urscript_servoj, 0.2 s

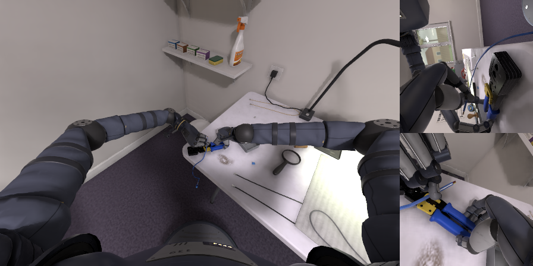R joints 83 38 -110 107 38 -49 70, 538 -97 762, 1 -1 -100, 93 37 1, 38, tips 16 24 124, 20 77 125, 4 77 124, -13 73 120, -28 75 110. L joints 72 25 -99 65 -23 72 10, 504 -15 803, 12 -84 -53, 96 23 -15, 0, tips 9 -53 119, 19 -38 120, 6 -46 62, -10 -43 56, -22 -42 51. Torso joints 616. Base. Head 2 50. Camera 128 3 1324, 65 3 -76, 4 -100 0
servoj([1.4420, 0.6691, -1.9214, 1.8622, 0.6663, -0.8639, 1.2296]) # right
rq_move(154) # right
set_thumb([0.016, 0.024, 0.124]) # right
set_index([0.020, 0.077, 0.125]) # right
set_middle([0.004, 0.077, 0.124]) # right
set_ring([-0.013, 0.073, 0.120]) # right
set_little([-0.028, 0.075, 0.110]) # right
servoj([1.2598, 0.4369, -1.7267, 1.1371, -0.3957, 1.2606, 0.1820]) # left
rq_move(255) # left
set_thumb([0.009, -0.053, 0.119]) # left
set_index([0.019, -0.038, 0.120]) # left
set_middle([0.006, -0.046, 0.062]) # left
set_ring([-0.010, -0.043, 0.056]) # left
set_little([-0.022, -0.042, 0.051]) # left
set_torso([0.616])
set_base([0.000, 0.000, 0.0000])
set_head([0.0415, 0.8652])

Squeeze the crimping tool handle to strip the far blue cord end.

servoj([1.4440, 0.6712, -1.9224, 1.8568, 0.6819, -0.8522, 1.2199]) # right
rq_move(193) # right
set_thumb([0.018, 0.061, 0.109]) # right
set_index([0.020, 0.056, 0.120]) # right
set_middle([0.004, 0.065, 0.122]) # right
set_ring([-0.012, 0.068, 0.120]) # right
servoj([1.2594, 0.4362, -1.7270, 1.1362, -0.3958, 1.2606, 0.1820]) # left
set_thumb([0.017, -0.056, 0.119]) # left
set_index([0.020, -0.038, 0.120]) # left
set_middle([0.006, -0.046, 0.063]) # left
set_ring([-0.010, -0.042, 0.056]) # left
set_base([0.000, 0.000, -0.0004])
